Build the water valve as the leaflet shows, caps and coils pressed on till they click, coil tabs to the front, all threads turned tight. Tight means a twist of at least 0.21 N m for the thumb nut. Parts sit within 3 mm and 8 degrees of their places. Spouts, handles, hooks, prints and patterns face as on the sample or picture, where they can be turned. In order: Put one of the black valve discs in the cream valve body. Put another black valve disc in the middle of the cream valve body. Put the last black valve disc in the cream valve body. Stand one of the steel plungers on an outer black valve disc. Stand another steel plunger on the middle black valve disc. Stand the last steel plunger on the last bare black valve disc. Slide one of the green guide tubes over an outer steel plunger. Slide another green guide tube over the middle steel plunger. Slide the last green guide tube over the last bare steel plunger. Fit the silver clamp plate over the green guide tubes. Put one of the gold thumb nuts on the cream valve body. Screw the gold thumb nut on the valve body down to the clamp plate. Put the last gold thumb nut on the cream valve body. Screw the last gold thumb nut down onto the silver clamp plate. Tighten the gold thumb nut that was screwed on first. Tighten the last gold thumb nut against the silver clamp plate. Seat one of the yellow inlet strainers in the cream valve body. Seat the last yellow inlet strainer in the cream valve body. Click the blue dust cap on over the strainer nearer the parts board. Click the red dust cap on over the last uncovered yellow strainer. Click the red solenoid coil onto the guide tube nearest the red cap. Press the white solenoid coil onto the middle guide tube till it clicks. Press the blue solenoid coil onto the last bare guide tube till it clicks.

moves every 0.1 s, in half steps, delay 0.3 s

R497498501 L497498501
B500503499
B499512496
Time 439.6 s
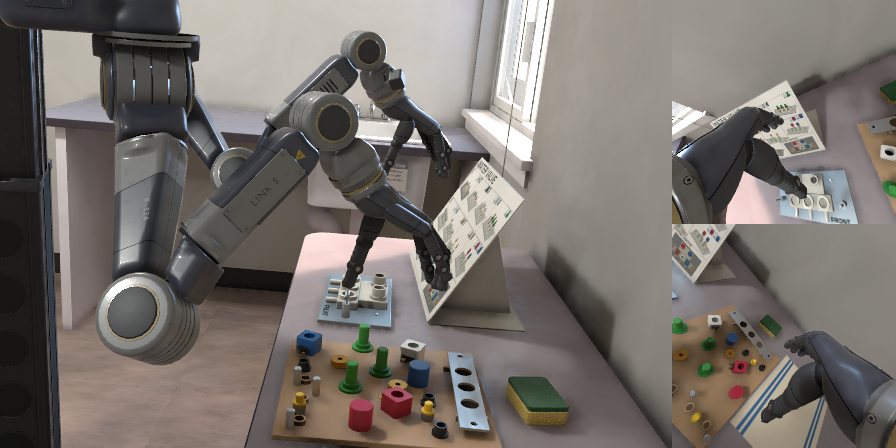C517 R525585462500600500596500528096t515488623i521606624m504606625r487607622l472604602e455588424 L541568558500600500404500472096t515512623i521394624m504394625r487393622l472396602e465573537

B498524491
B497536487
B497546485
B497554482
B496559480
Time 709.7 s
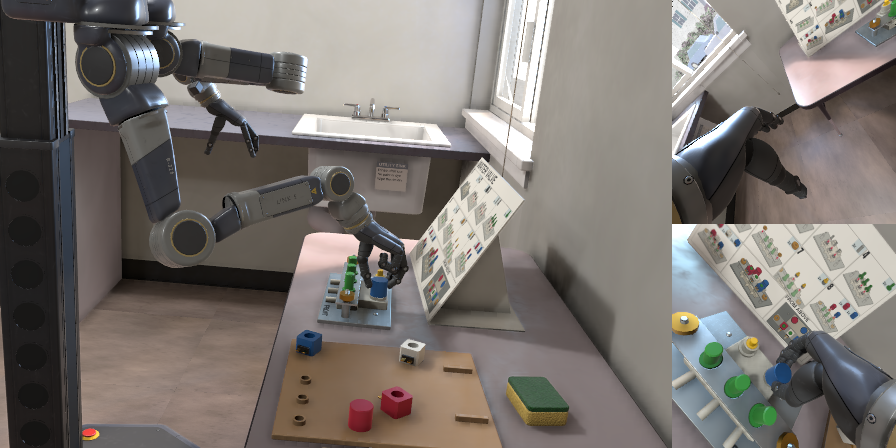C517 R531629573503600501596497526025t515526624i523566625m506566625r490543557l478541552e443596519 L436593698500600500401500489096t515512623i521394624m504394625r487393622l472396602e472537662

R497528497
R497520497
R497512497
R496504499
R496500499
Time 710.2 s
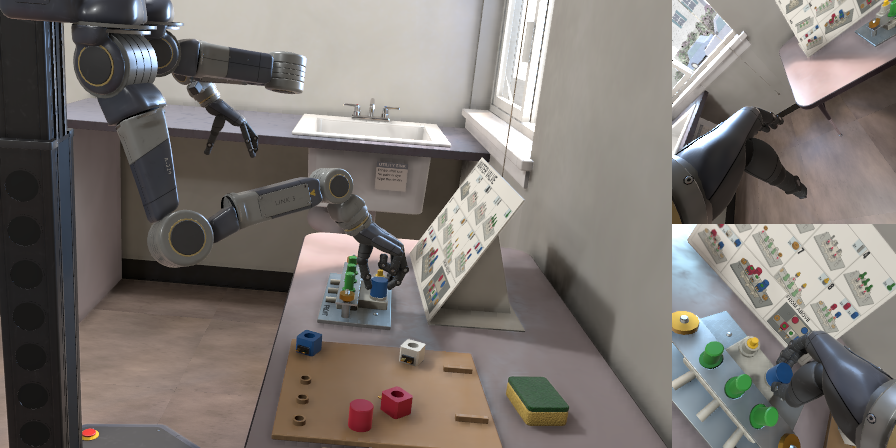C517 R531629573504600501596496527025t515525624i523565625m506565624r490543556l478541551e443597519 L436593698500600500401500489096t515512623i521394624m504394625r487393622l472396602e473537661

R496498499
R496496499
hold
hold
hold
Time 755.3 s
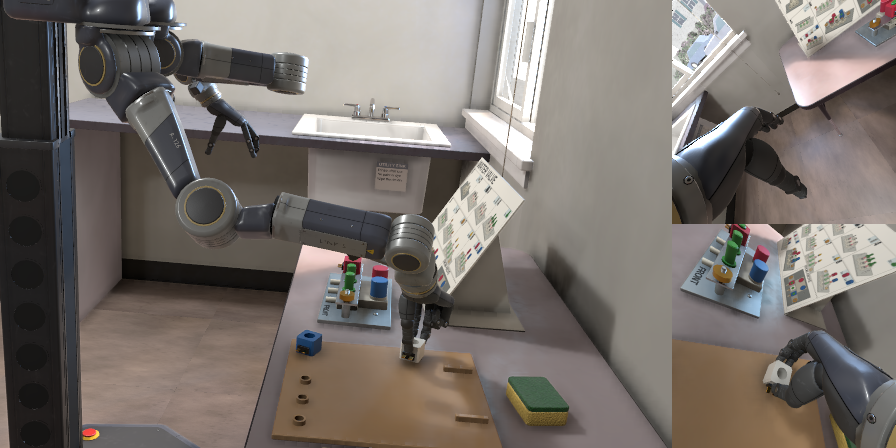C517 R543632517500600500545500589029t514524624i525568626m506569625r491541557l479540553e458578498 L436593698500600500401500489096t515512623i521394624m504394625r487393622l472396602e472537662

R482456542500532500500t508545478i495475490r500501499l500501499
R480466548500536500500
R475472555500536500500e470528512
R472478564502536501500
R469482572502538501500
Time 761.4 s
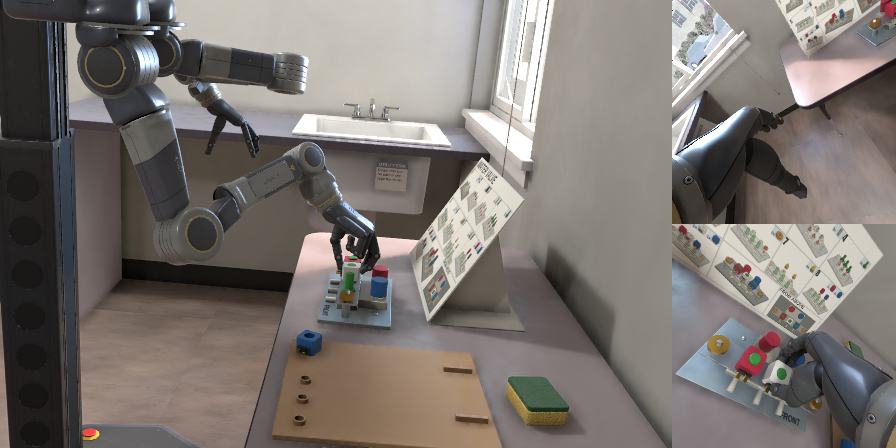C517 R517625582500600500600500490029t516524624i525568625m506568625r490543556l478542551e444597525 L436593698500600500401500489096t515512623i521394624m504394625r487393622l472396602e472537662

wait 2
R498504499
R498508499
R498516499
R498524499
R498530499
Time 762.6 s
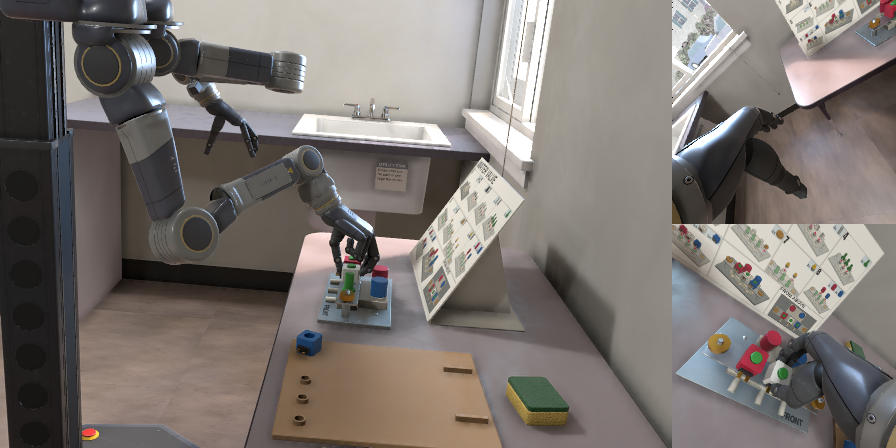C517 R517626582501600501600499490029t515523624i525567625m506568625r490543556l478542551e443597525 L436593698500600500401500489096t515512623i521394624m504394625r487393622l472396602e473537661

R498516499
R496508499
R496502499
R496496499
R496494499
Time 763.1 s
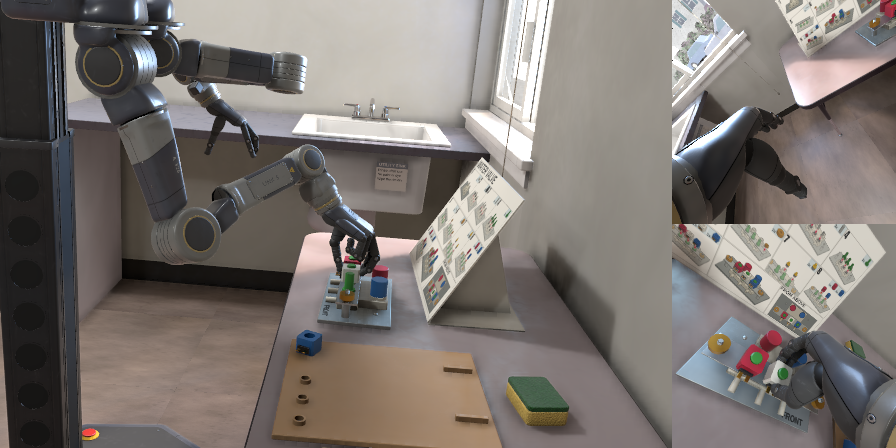C517 R517626583500600500600500490029t515523624i524567625m506568624r490543556l478542551e444597525 L436593698500600500401500489096t515512623i521394624m504394625r487393622l472396602e473537661

hold
hold
R498494499
R498492499
hold
hold
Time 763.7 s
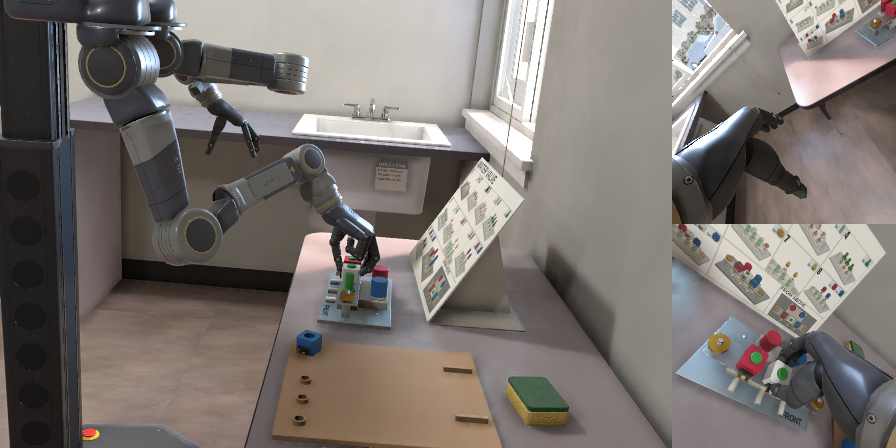C517 R517626582500600500600500490029t515524624i524568625m506568625r490543556l478542551e444597525 L436593699500600500401500489096t515512623i521394624m504394625r487393622l472396602e472537662

R498494499t502525493i498487497m500488496
Rt500501500i500500501m500499500
R498496499t500499500i500501500m500501500
Rt500498499i500502499m500502499
Rt500497499i500503499m500503499
Rt500493500i500507500m500507500r500499502l500499501
Rt500496500i500505500r500497503l500500503
Rt500505501i499494500m500496500r500498510l501497508
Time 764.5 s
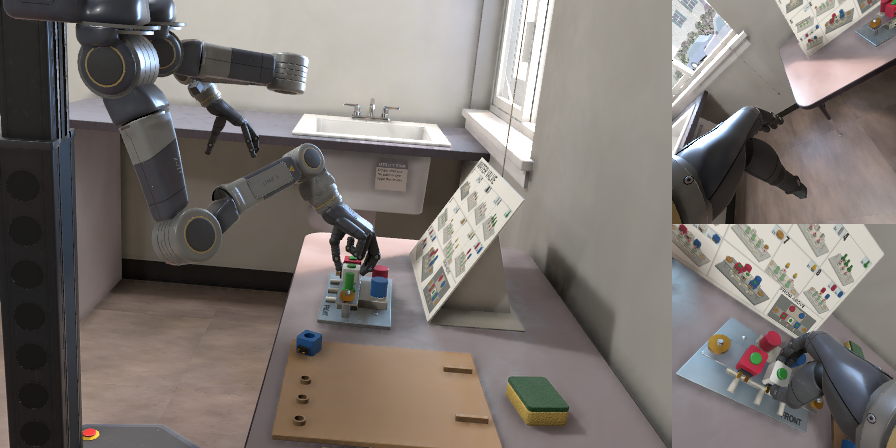C517 R517625583501600500600499490034t515521624i525570626m506570625r490543556l478542551e444597525 L436593699500600500401500489096t515512623i521394624m504394625r487393622l472396602e472537662

Rt500506501i499494500m500495500
Rt500505501i499494500m500495500
Rt500505500i500499500m500495500
Rt500500499m500495500
Rt500503499i500497499m500500499
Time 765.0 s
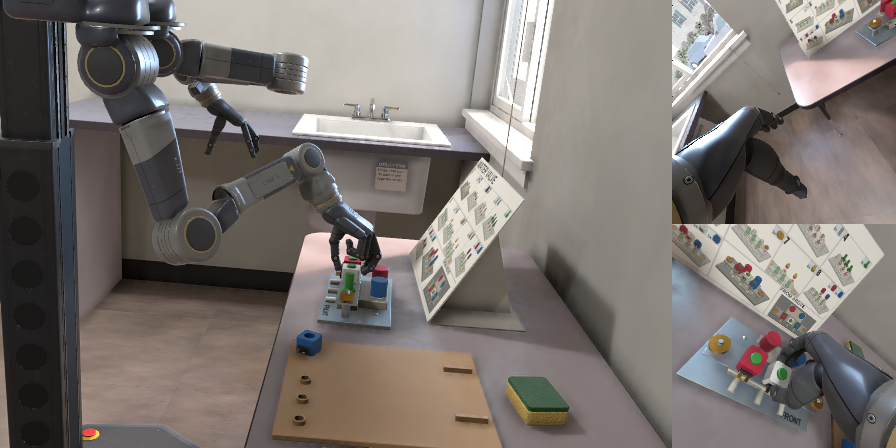C517 R517625583500600500600500491035t515520624i524570626m506572625r490540565l479539558e444597525 L436593699500600500401500489096t515512623i521394624m504394625r487393622l472396602e472537662

Rt501516497i499491498m500494498r500500498l500501499
Rt503529492i498485496m500488495r500500497l500500498
Rt504537487i498481494m499484494l501500497
R499496497t504535487r500500497l501501497
R499494497t504535487i497480494m499483494r500500497l501501497
Rr500500497
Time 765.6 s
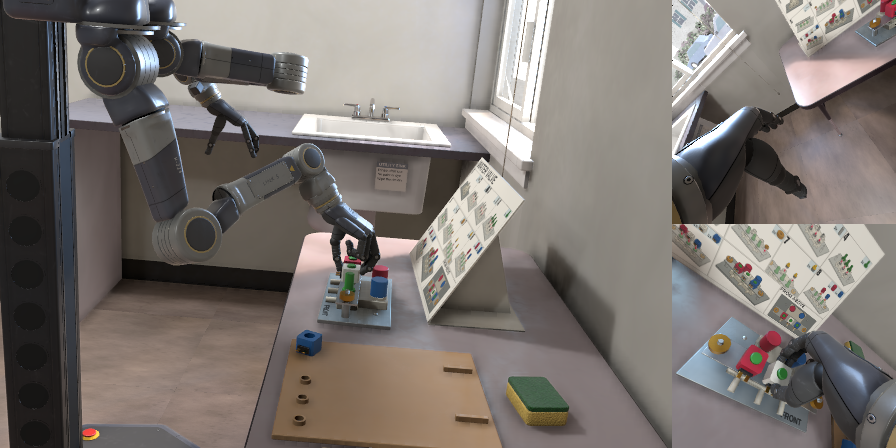C517 R517625583500600500600500490030t515523624i524568625m506569625r490541564l479539558e444597525 L436593699500600500401500489096t515512623i521394624m504394625r487393622l472396602e472537662

Rr500500497l500500498
hold
Rm500484493r500501497l500500498
Rt503527491i499485496m500488495r500500498
R499496497t501510498i500495499m500496499r500500501l500500501
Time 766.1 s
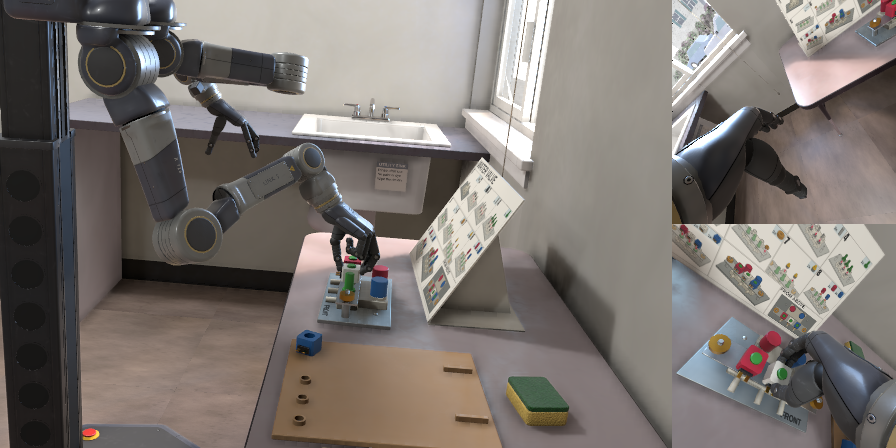C517 R517625583500600500600500491030t515523624i523568626m506568625r490540559l479540553e444597525 L436593699500600500401500489096t515512623i521394624m504394625r487393622l472396602e472537662

R499498497t500499500i500501500m499501500
Rt500498500i499502500m499502500
Rt500497500i499503500m500503500
Rt500497500i499504500m500504500
Rt500496500i500504500m500504500r500500502l500500502
Rt500499500m500502500
R496498499
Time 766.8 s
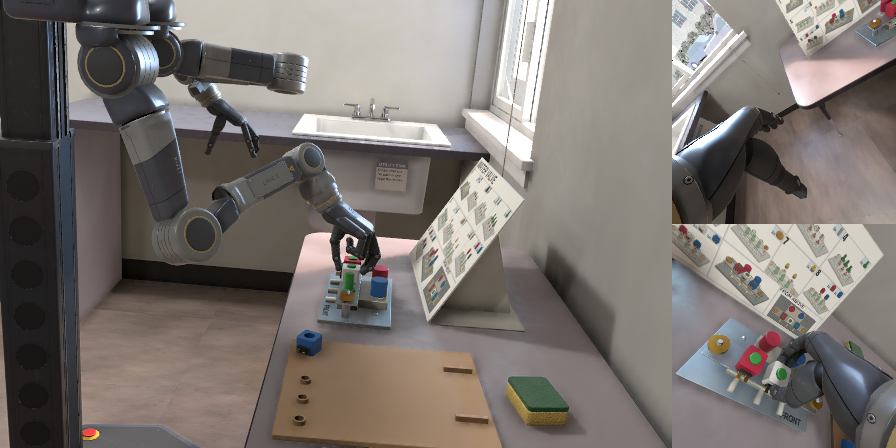C517 R517625582501600500600499490036t515520625i523571626m506571625r491541560l479540554e444597525 L436593699500600500401500489096t515512623i521394624m504394625r487393622l472396602e472537662

R496486494r500500502l500500502e509496493
R495472490500494500500t500498500i501503500m501503500
R494470481500484500500r499500502l500500502
R491474473500472500500r499500502l500500502
R487478461500466500500m500501500r500500502
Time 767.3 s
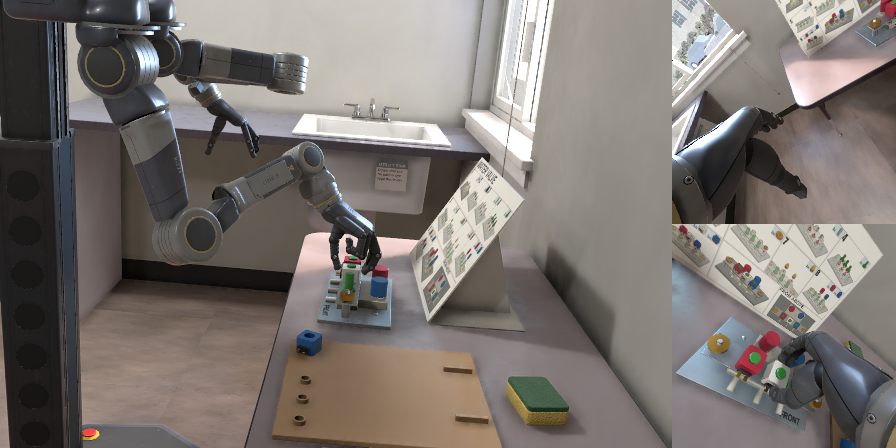C517 R517624582501600500600499491041t515518625i523575626m506574626r491541562l478540556e444597525 L436593699500600500401500489096t515512623i521394624m504394625r487393622l472396602e472537662

R485480449502464501500r500500502
R481484437502462501500
R480486428500462500500l501499501
R475488418498464499500
R472492410498464499500
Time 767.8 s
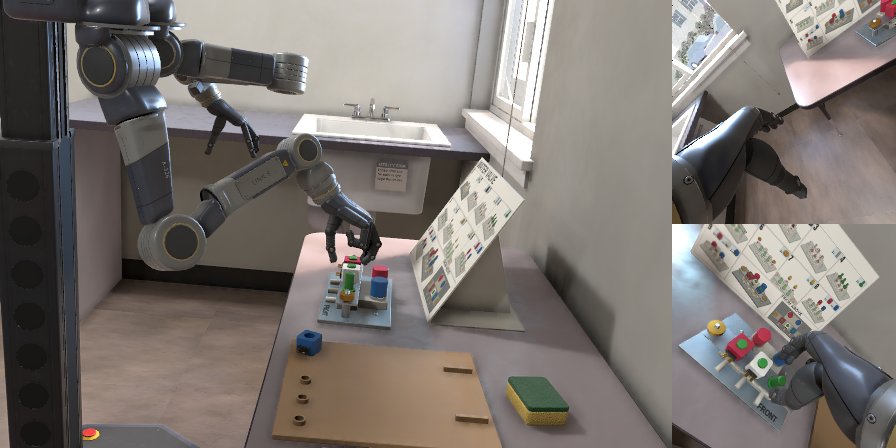C517 R515617573500600500599500516046t515516625i524577626m507577626r490541565l478540559e437599519 L436593699500600500401500489096t515512623i521394624m504394625r487393622l472396602e472537662

R472498404500462500500
R473502402499462502500
R474504409499464502500e487498482
R475508418500462500500e495496474
R479512426498462499500e500494470
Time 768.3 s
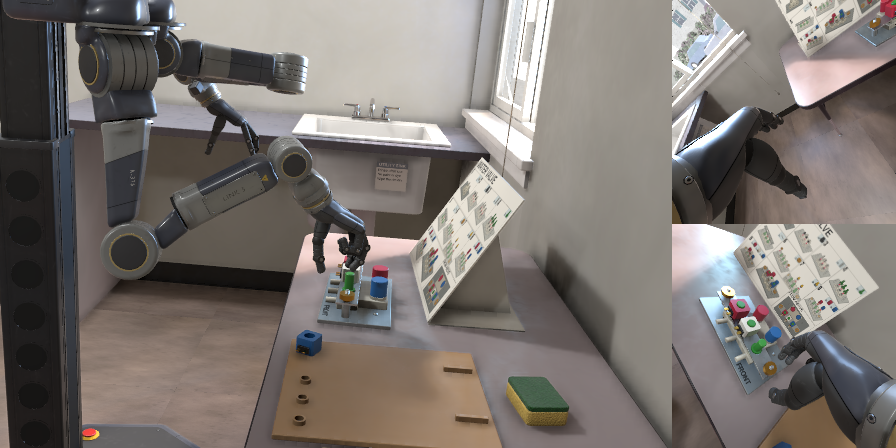C517 R508614551501600501587499549047t515516625i524577626m506578626r490540566l479539560e422602519 L436593699500600500401500489096t515512623i521394624m504394625r487393622l472396602e472537662

R481516435498464499500
R482522444499464502500
R484526451499464502500
R488532459500468500500
R490538469500474500500
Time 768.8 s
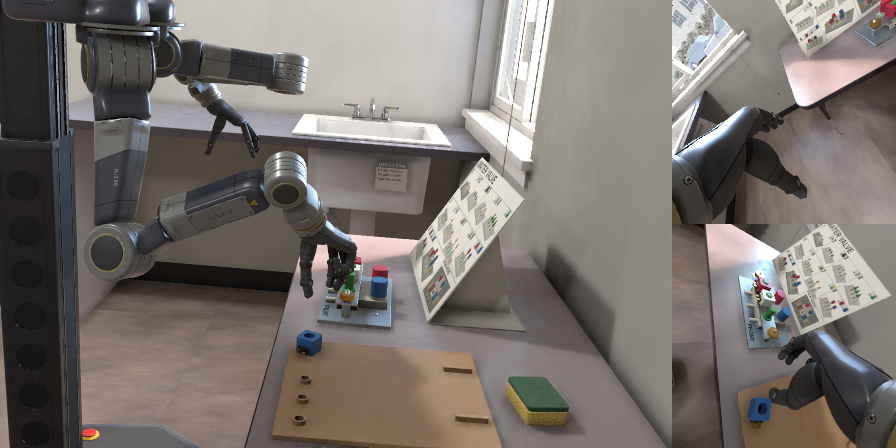C517 R502617529501600500565499576047t515516625i524577626m506578626r490540566l479539560e420601513 L436593698500600500401500489096t515512623i521394624m504394625r487393622l472396602e472537662

R492540480498486499500
R495534490
R497520497
hold
hold
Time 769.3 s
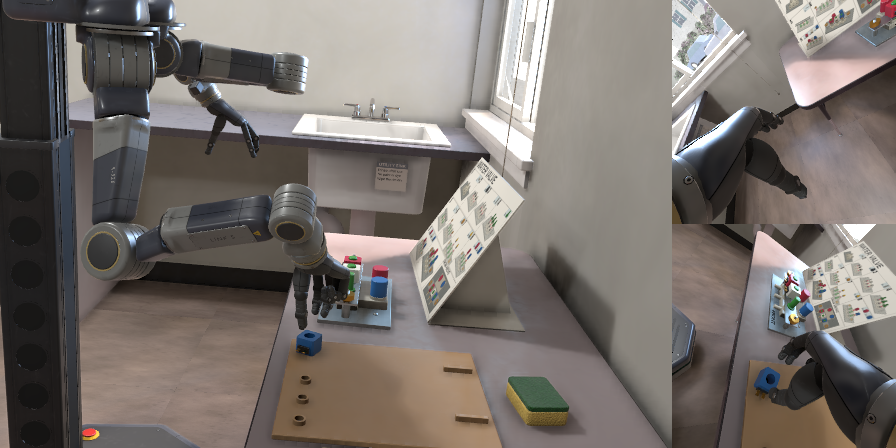C517 R499627519500600500543500590047t515516625i524577626m506578626r490540566l479539560e420600509 L436593698500600500401500489096t515512623i521394624m504394625r487393622l472396602e472537662

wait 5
R499498502
hold
hold
hold
hold
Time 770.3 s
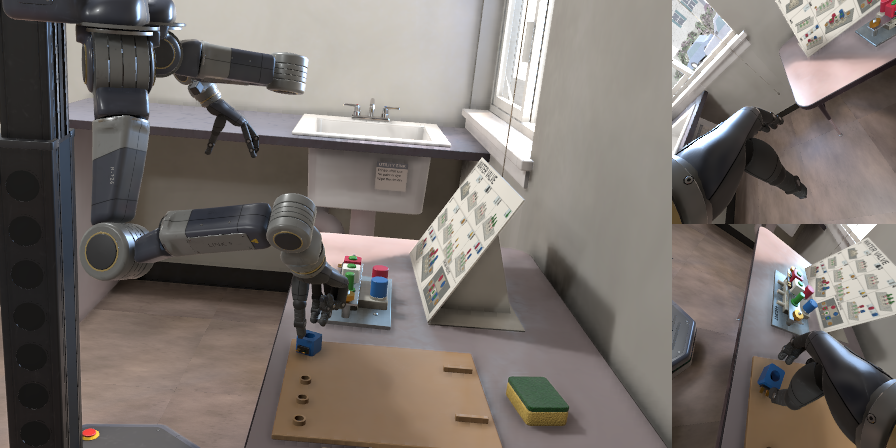C517 R499629519500600500543500590047t515516625i524577626m506578626r490540566l479539560e420600510 L436593698500600500401500489096t515512623i521394624m504394625r487393622l472396602e472537662

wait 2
R498510499
R498522499
R498526499
R498524499
R498514499
hold
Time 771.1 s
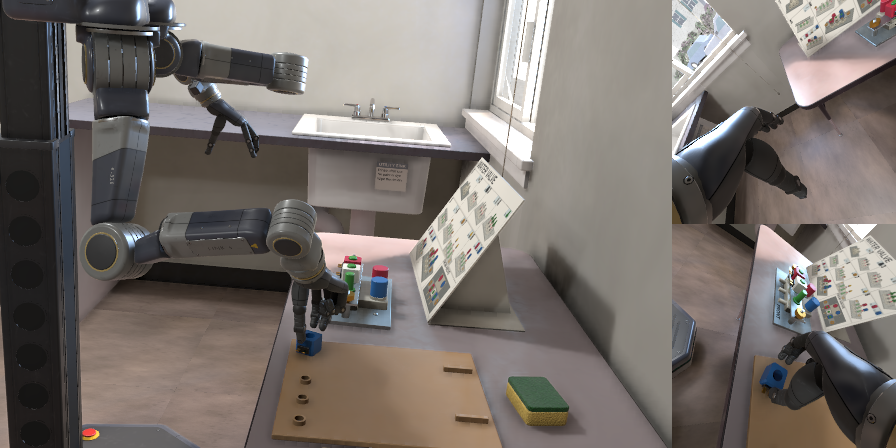C517 R499633519500600500543500590047t515516625i524577626m506578626r490540566l479539560e419600510 L436593698500600500401500489096t515512623i521394624m504394625r487393622l472396602e472537662

hold
Rt500505500i500494500m500495500
Rt500506500i500493500
Ri500493500m500494500
Rt500505500i500493500m500494500
Rt500505500m500494500
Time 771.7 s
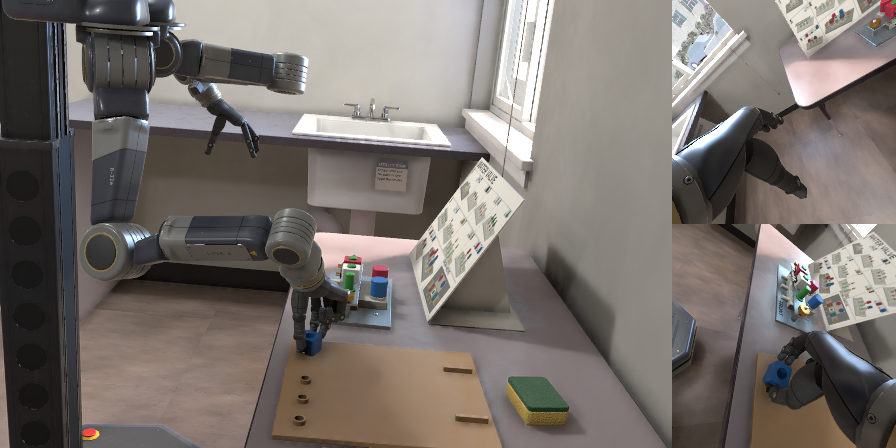C517 R499635519500600500543500590041t515518625i524574626m506575626r490540566l479539560e419601511 L436593698500600500401500489096t515512623i521394624m504394625r487393622l472396602e472537662

Rt500501499i499497499m500499499
Rt502519495i498490497m499492497r500500499l500500499
Rt504536487i497482494m499485493r500500497l500500497
Rt506547479i497475491m499479491l501500497
Rr500500497
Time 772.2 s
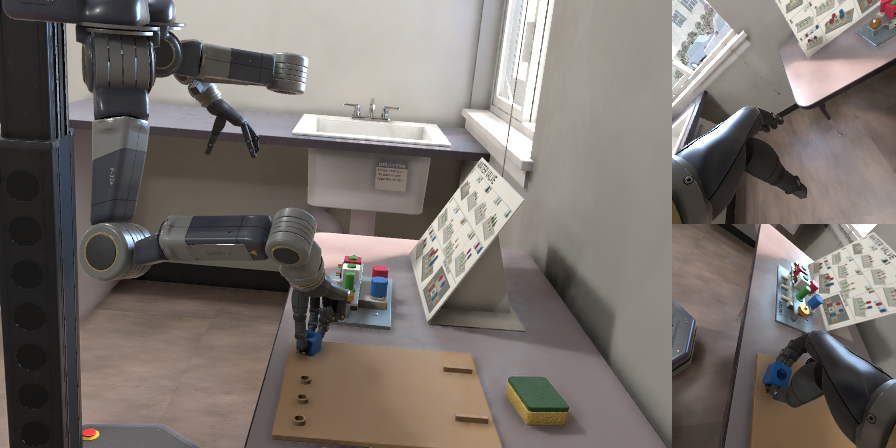C517 R499635519500600500543500590033t515521625i524568626m506569625r490540566l479539560e419601511 L436593698500600500401500489096t515512623i521394624m504394625r487393622l472396602e472537662

Ri497474490m499478490r500500497l501501497
hold
Rr500500497l500500498
R498496499m500479491r500501497l500500498
R500482500
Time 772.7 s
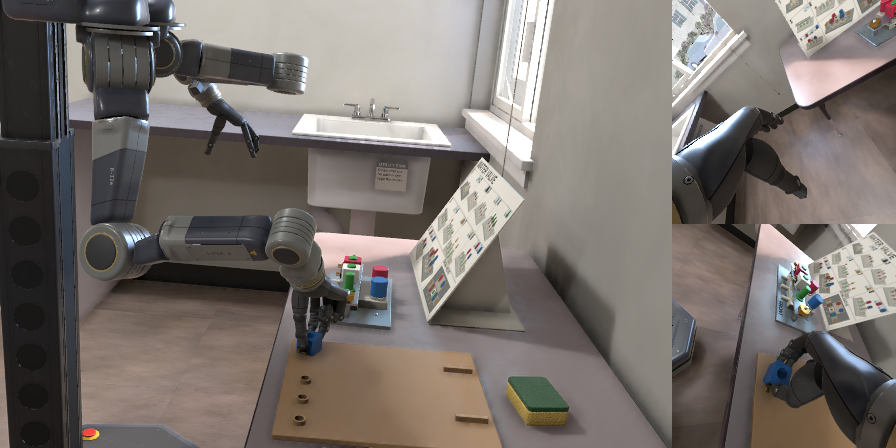C517 R499635519500600500543500590029t515524624i523568626m505568625r490540561l479540555e419601511 L436593698500600500401500489096t515512623i521394624m504394625r487393622l472396602e472537662

R500462504500502500500
R504444512500506500500t505545479r500501498l500501498
R508436520500512500500
R510446525502522501500
R512460530502532501500r499501499l500501499e498502506
